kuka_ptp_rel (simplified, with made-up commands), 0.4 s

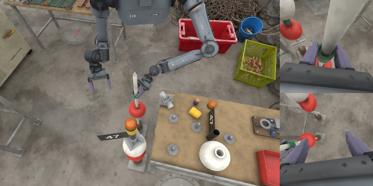R joints -8 10 -2 134 43 -104 140, 410 -300 987, 43 4 -90, 10 -100 0, 94. L joints 53 25 -117 102 18 -34 -120, 386 -90 842, 49 -66 -57, -81 -59 0, 43. Torso joints 488. Base. Camera 953 -97 1808, -51 3 -86, 9 100 -1

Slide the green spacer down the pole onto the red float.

L: PTP_REL {A1 -8.19, A2 -6.48, A3 -1.95, A4 -18.81, A5 4.97, A6 10.30, A7 -0.25}
L: GRIP(33.2)
